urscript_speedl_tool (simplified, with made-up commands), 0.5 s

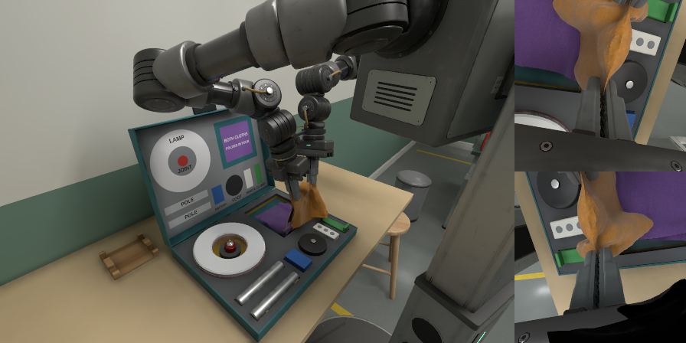R 171 381 675, 2 95 -30, -71 22 67, 2. L 114 398 612, 30 95 1, 71 -22 -67, 3. Base. Camera 546, 1 47 88, 100 -2 0

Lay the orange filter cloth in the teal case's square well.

right: speedl(in_tool([-0.014, -0.009, 0.065, 0.10, 0.00, 0.02]), a=5)
right: rq_move(253)
left: speedl(in_tool([-0.012, 0.010, 0.056, -0.12, 0.00, -0.02]), a=5)
left: rq_move(255)
set_base([0.000, 0.000, 0.000])
